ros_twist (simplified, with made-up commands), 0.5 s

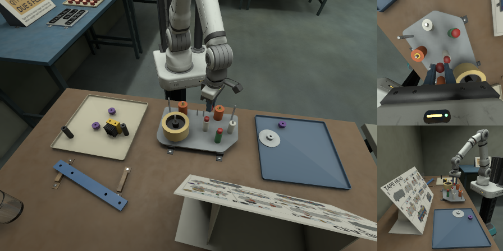R 497 36 166, -1 -1 -100, 70 -71 0, 20. Base. Camera 980 -186 721, -59 16 -79, 24 97 2

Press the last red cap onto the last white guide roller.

twist: {linear: {x: 0.092, y: 0.152, z: -0.033}, angular: {x: 0.00, y: 0.01, z: -0.17}}
gripper: {position: 0.000}
cmd_vel: {linear: {x: 0.000, y: 0.000}, angular: {z: 0.000}}
